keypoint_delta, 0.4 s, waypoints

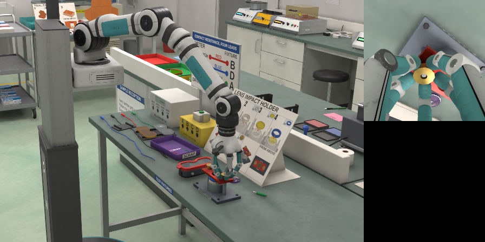R 163 766 1690, 0 100 0, -18 0 98, 25, tips 0 -22 147, 18 -7 148, 12 16 147, -11 17 148, -19 -6 148. Base. Camera 861, 1 32 95, 100 -2 0

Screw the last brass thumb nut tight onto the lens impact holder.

R500501500477500522525500477t500511495i488505492m492490493r508487492l515504492 B500500500
